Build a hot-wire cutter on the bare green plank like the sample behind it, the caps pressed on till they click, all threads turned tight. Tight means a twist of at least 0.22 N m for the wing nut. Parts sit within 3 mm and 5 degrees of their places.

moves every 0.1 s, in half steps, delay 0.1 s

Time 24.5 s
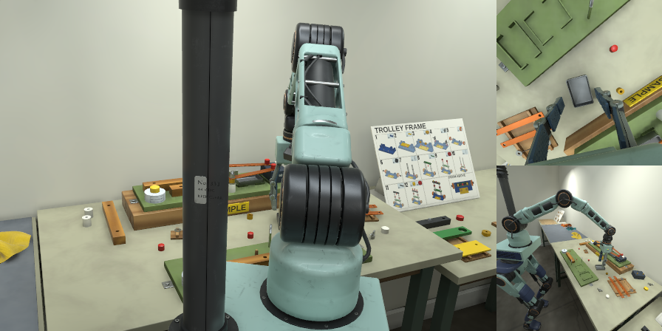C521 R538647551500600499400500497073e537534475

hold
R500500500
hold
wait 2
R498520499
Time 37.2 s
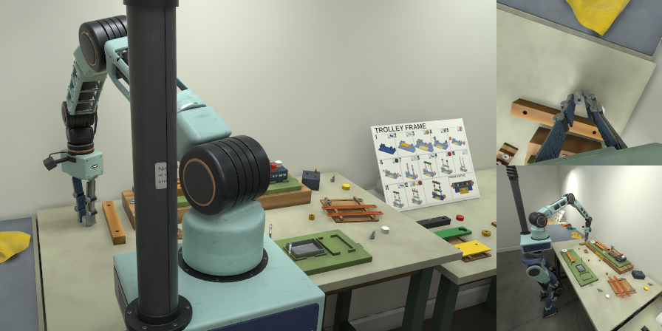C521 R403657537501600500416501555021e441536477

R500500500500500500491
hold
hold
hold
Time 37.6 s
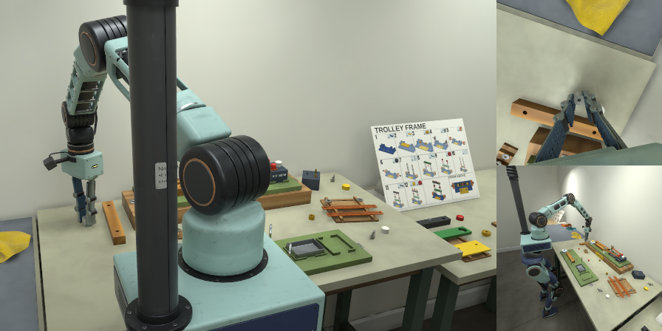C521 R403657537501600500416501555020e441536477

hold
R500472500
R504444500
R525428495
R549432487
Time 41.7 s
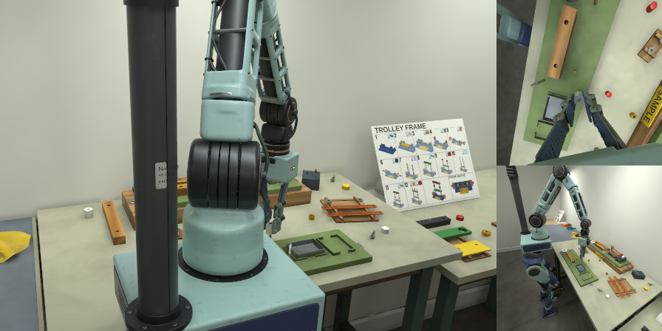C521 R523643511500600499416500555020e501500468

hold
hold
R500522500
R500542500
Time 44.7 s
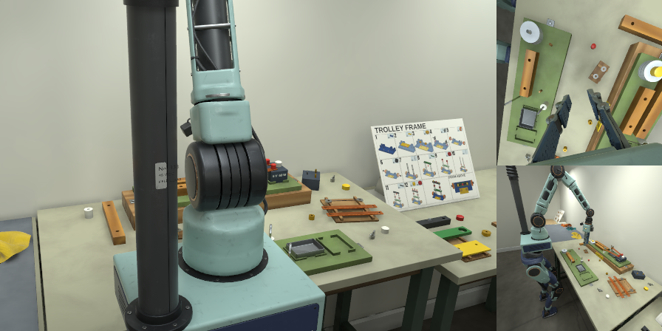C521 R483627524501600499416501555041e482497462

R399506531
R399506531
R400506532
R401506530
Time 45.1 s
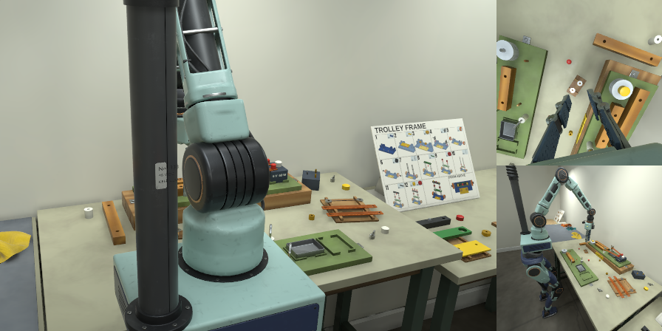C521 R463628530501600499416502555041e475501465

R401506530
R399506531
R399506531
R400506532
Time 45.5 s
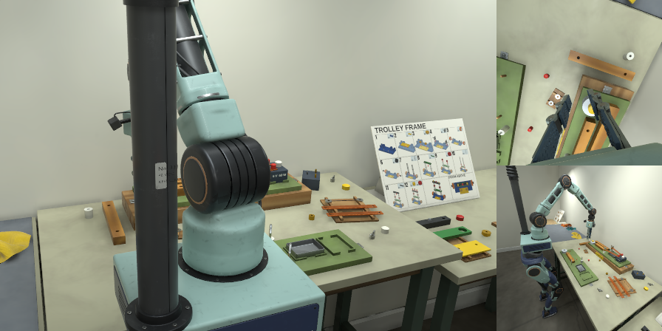C521 R441630537501600499416502555041e464509470

R400506532
R400508532
R403510531
R408516530
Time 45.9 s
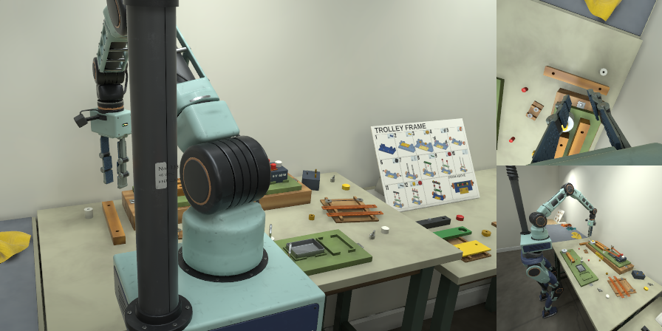C521 R419631544501600499416502555041e453521476

R423534523
R442550517
R468554510
R491550504
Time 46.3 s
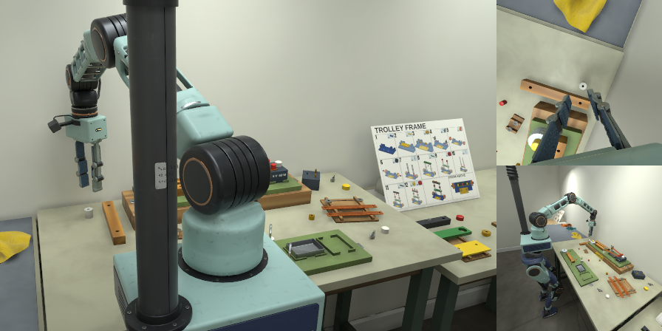C521 R402638549502600499416502555041e445536481

R501530503
hold
hold
hold
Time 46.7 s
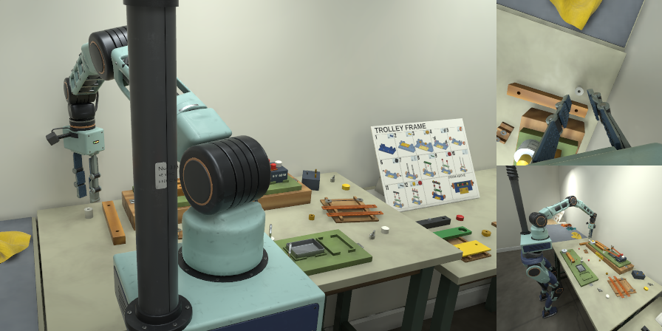C521 R401645550501600499416501555041e443541483

R500500500
hold
hold
R498516499
R497532496
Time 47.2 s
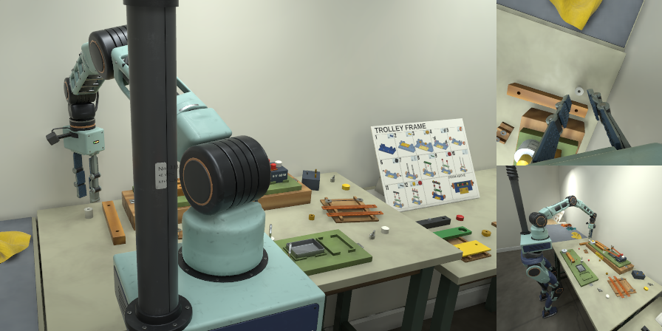C521 R401645550501600499416501555041e444540482

R497540496
R498540499
R499536502
R500530500
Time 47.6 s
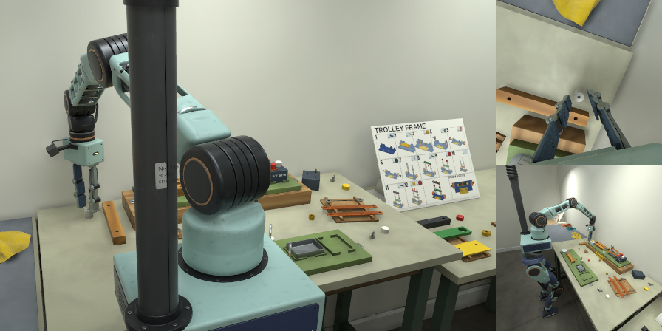C521 R400654549501600499416501555041e442544484

R500514500
hold
hold
R500500500500500500473
hold
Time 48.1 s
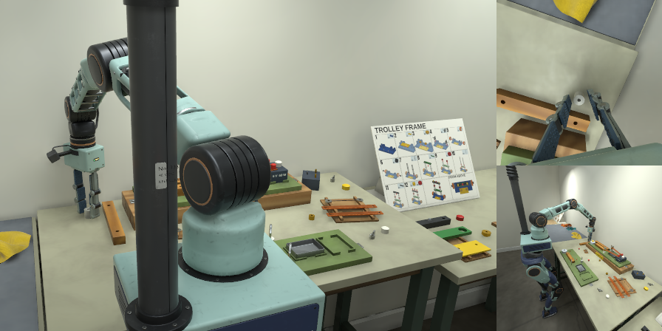C521 R400657549501600499416501555041e442547484

hold
hold
hold
hold
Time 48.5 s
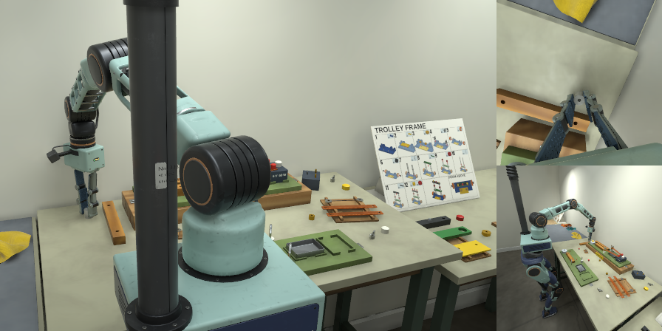C521 R400657549501600499416501555022e442547484

hold
R500500500500500500490
hold
hold
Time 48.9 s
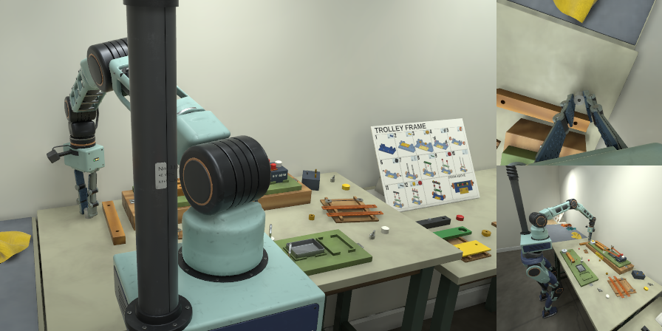C521 R400657549501600499416501555021e442547484

hold
hold
R500472500
R500440500
R501412498
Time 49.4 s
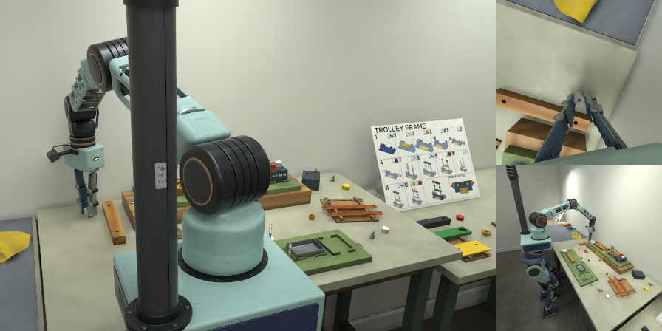C521 R400655550501600499416501555021e442545484

R506402496
R532412485500504500500
R564434472500508500500
R585460461500510500500
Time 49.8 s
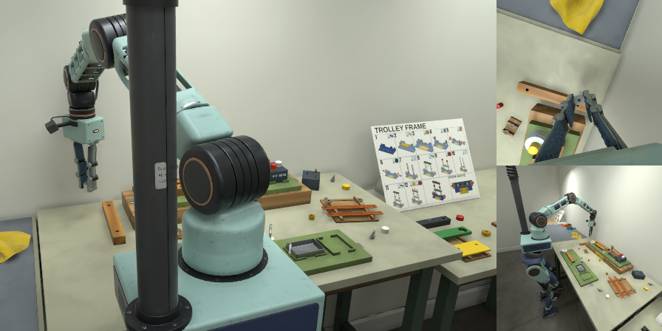C521 R403635548500600500417500556021e446532479

R593480458498510499500
R596492457499510497500
R597494455499510497500
R597494455498512499500
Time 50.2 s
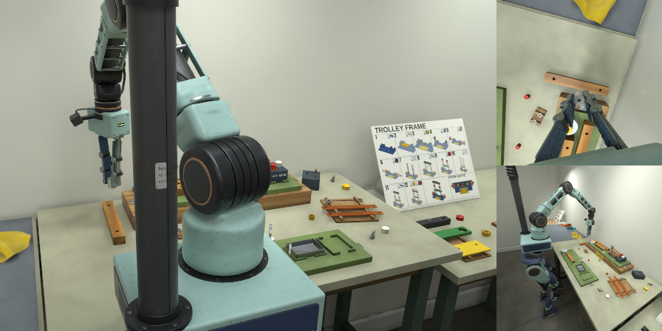C521 R423629539500600501422500562021e456514471

R599494456498512499500
R599494456498510499500
R597494455498510499500
R597492455499512497500
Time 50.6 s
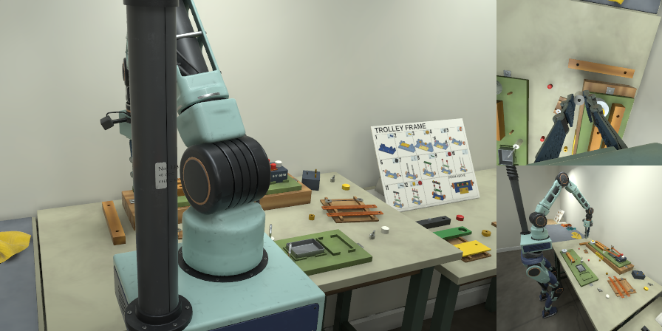C521 R447628528500600500428499569021e469501462

R597492455497512496500
R597494455498510499500
R599494456498510499500
R597492455498512499500
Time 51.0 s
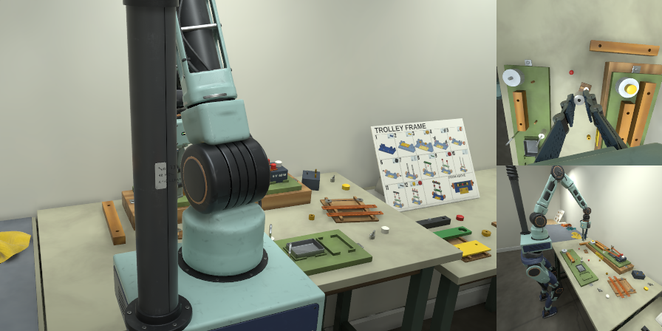C521 R466627519500600500433500574021e477496456

R597492455499512497500
R597494455498510499500
R597494455498510499500
R599494456499512497500
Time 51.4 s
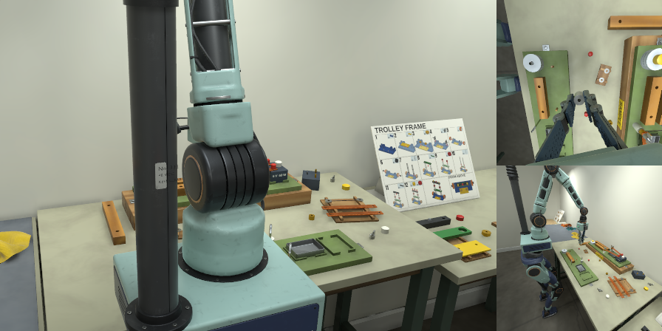C521 R487625509500600500440500580021e487491449

R597494455499512497500
R597494455498510499500
R599494456498510499500
R599496456499512497500
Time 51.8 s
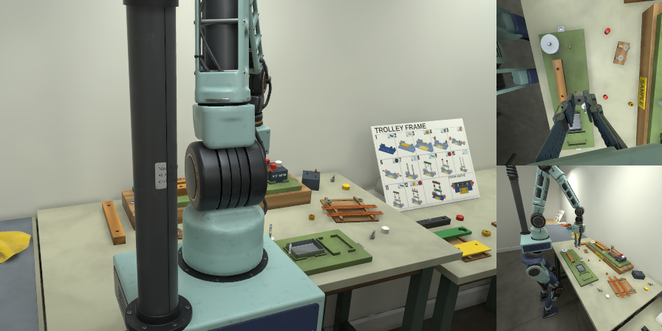C521 R509624499499600500447500585021e495488442

R593502458499510497500
R579520464499508497500
R561540473499508497500
R534552486
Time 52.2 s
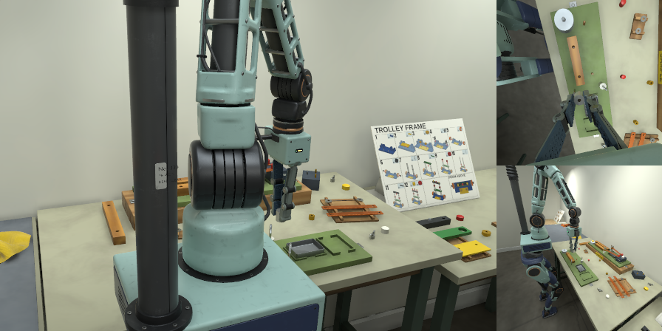C521 R529625490499600500453500588021e500488441

R513550497500500500500
R502530501
R498510499
R498500499
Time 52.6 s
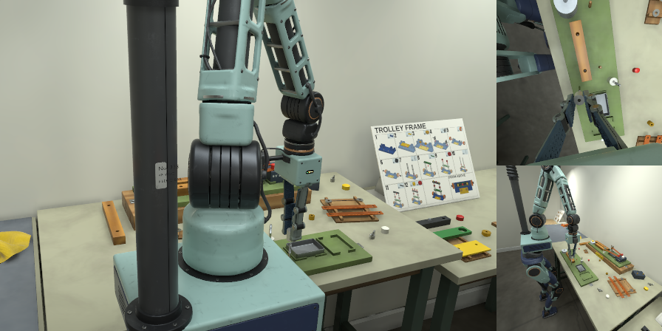C521 R533634488500600499455501589021e501491452

hold
hold
hold
R500506500
R500514500500502500500
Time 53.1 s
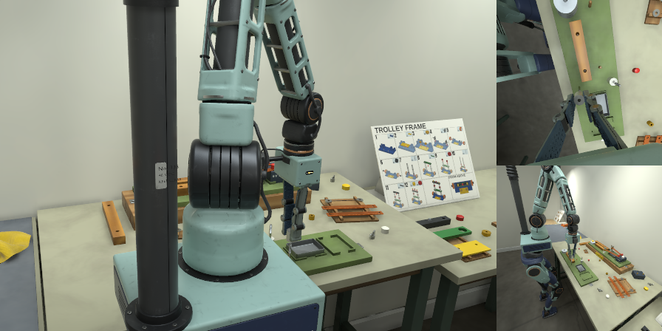C521 R533634488500600499455500589021e501491451

R500518500
R500518500
R500524500
R500528500
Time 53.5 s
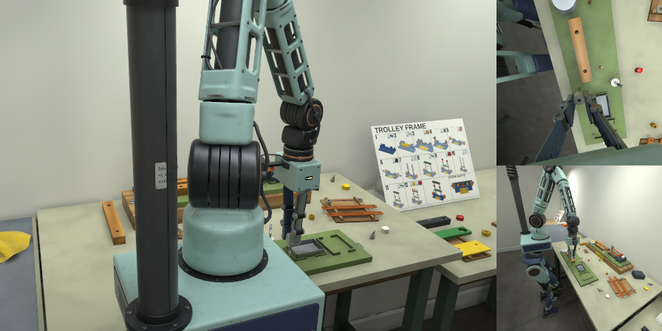C521 R533638488500600499456500590021e502493455

R500526500
R500518500
R500508500
R500502500
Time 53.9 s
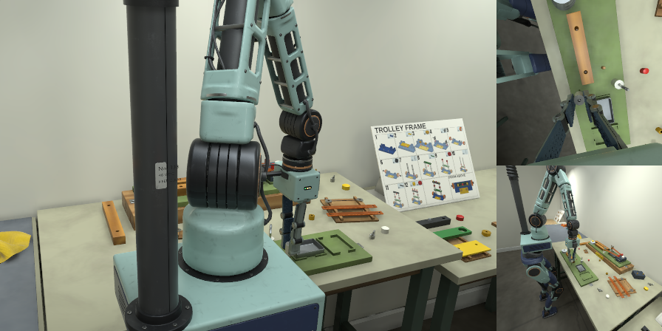C521 R533643488500600499455500590021e504495460

hold
R500500500
R500504500
R500520500
R500538500
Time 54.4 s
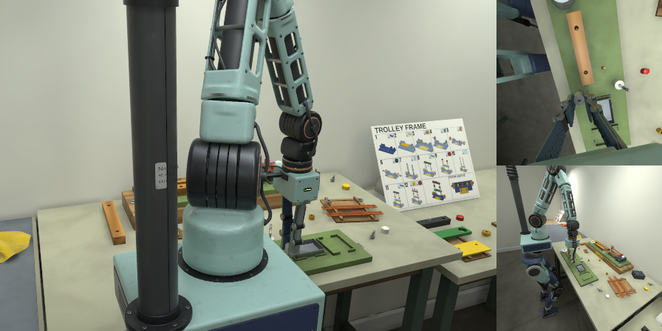C521 R533644488500600500455500590021e504496461

R499542502
R500532500
R500518500
hold
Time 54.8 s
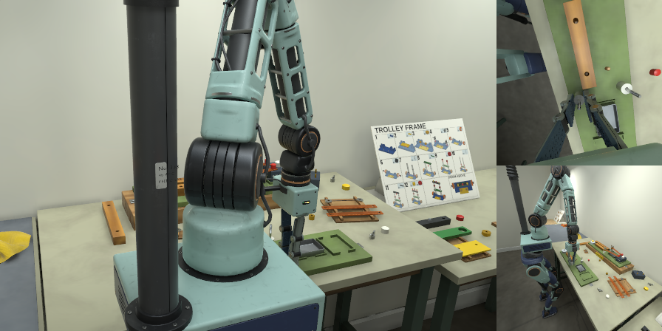C521 R533652488500600499455500590021e509500468

hold
R498500499500500500514
hold
R500500500
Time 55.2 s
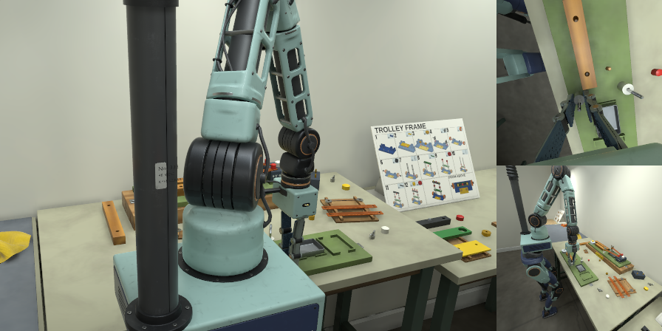C521 R533653488500600499455500589026e509500468

hold
hold
hold
R500472500500500500503
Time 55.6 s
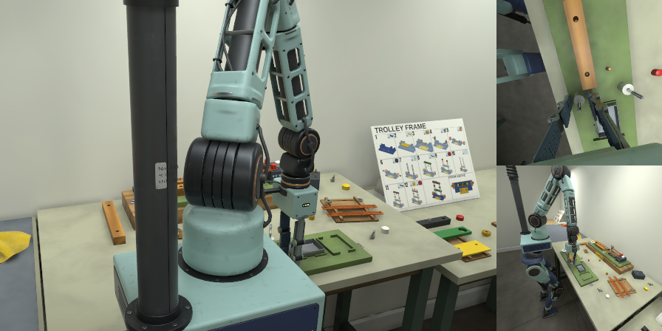C521 R533653488500600499455500590035e510500468

R500442500
R498418499
R495406502500498500500
R471414512498488499500
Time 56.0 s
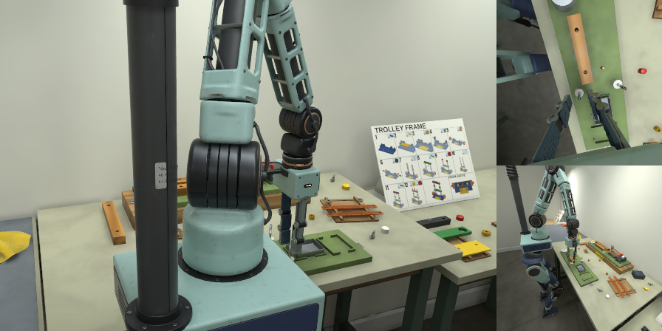C521 R533639488500600500455500589038e503494458

R444436525498478499500
R421466536498470499500
R409488541499466502500
R404500543499464502500
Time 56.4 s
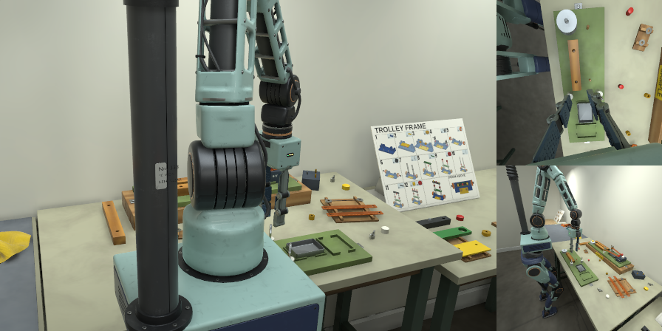C521 R520627494500600499440501580038e497489444

R404502543500464500500
R404502543500464500500
R405502541501464503500
R404502543501464503500
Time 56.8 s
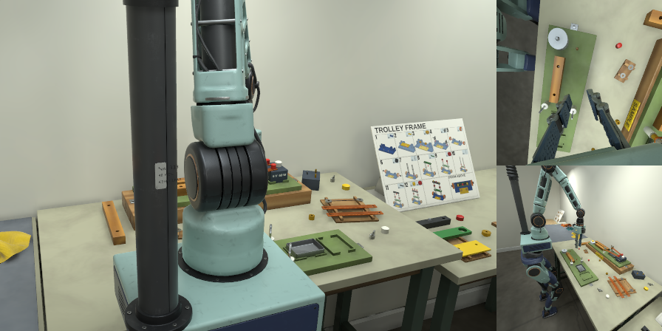C521 R499627503501600499420502560038e491490447

R404502543501464503500
R405504541501464503500
R405502541501464503500
R407502542502466501500
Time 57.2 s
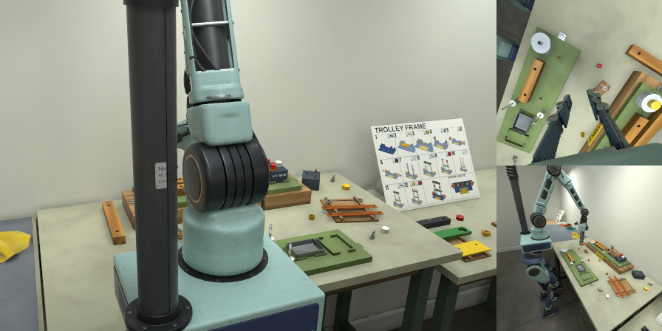C521 R478628513501600499407501536038e484493453

R406502544502464501500
R407502542499464502500
R407502542499464502500
R405504541502464501500
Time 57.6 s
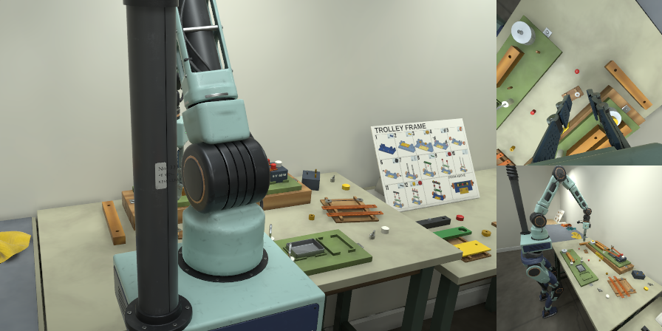C521 R457628522501600498400501509038e476498460

R405504541502464501500
R404502543502464501500
R406504544502466501500
R410512539501468503500
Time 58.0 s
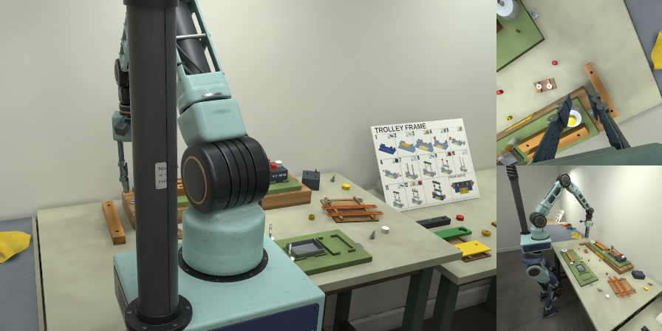C521 R436629532501600499402501482038e467506468

R421522536501470503500
R444542525502478501500
R466560514502486501500
R486562506
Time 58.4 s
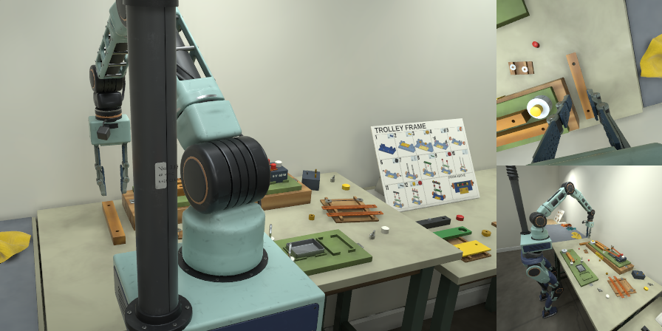C521 R420636538501600499407501463038e459517476

R498550504
R503528499
R503510499
R500500500
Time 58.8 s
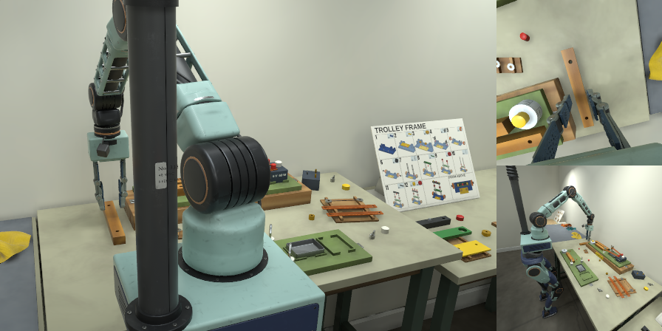C521 R420645539501600499408501461038e456523479

hold
hold
R500522500
R498544499
R498550499
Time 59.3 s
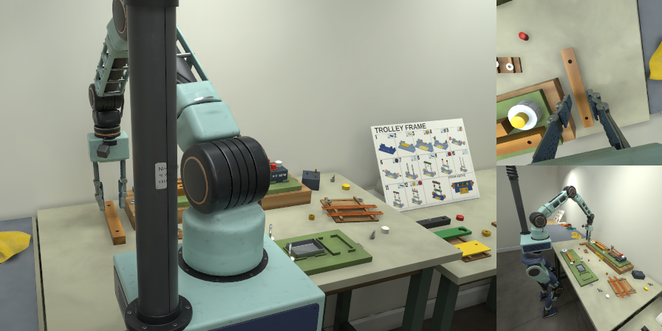C521 R420647539501600500408501461038e456523480

R498542499
R501524498
hold
hold
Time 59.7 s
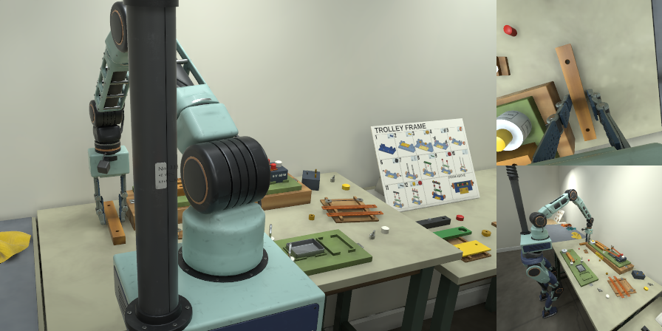C521 R419656539501600500408501461038e454528482

hold
R500500500500500500483
hold
hold
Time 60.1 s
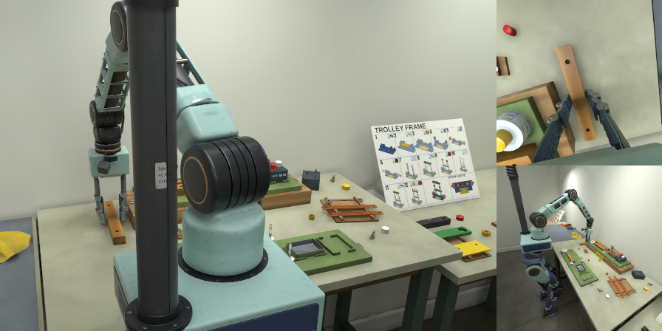C521 R420656539501600500408501461037e454528482

hold
hold
hold
R500500500500500500490
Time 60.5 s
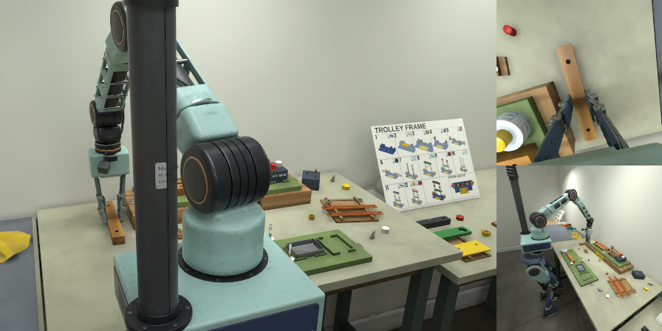C521 R420656539501600500408501461029e454528482

hold
hold
hold
hold
R500472500
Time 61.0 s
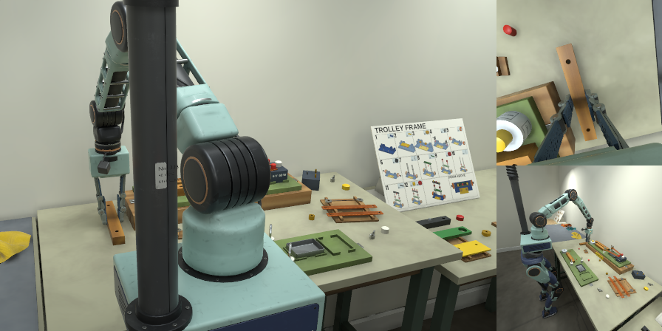C521 R420656539501600500408501461029e454528482

R500444500
R500418500
R503406499
R516404490498508499500
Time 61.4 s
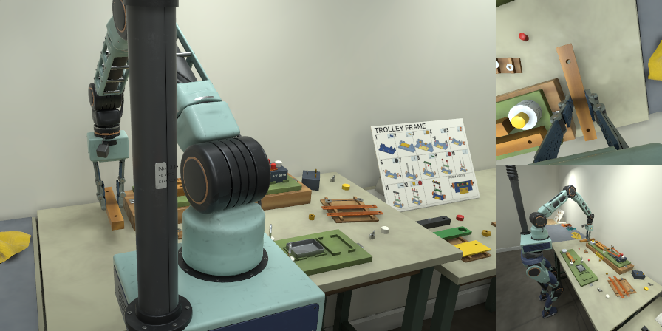C521 R419642539500600500408500461029e456522479

R536418478498520499500
R558448465500534500500
R578474452500544500500
R587490448498550499500
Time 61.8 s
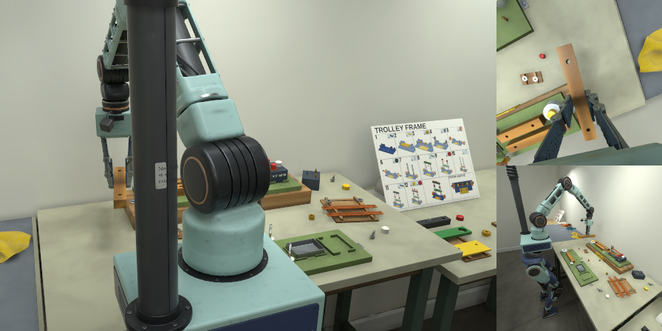C521 R429627533500600500402500480029e463510470

R588494446498552499500
R587498448498550499500
R590498447498550499500
R590498447498550499500
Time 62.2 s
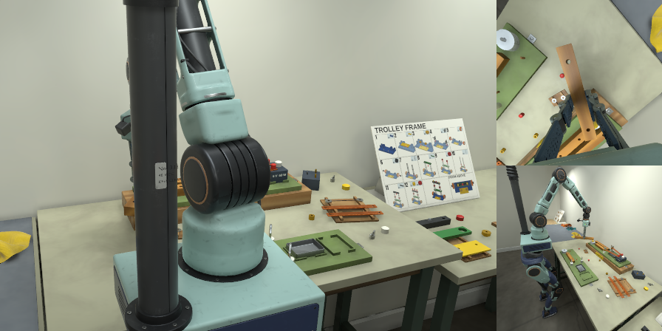C521 R449626521500600500402500519029e471500460

R588496446498550499500
R587496448498550499500
R587498448499550497500
R587498448499550497500
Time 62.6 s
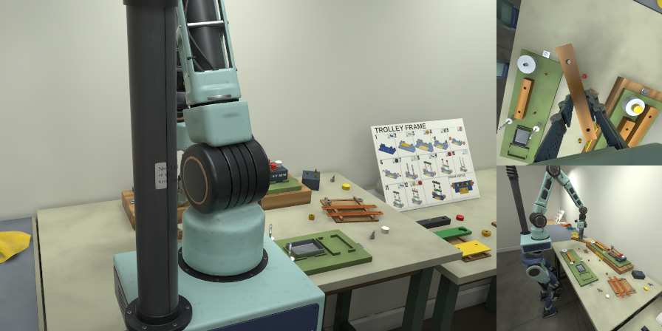C521 R468626509500600500416500555029e479493451

R587498448498550499500
R587500448498550499500
R584506451499546497500
R570524460501540498500
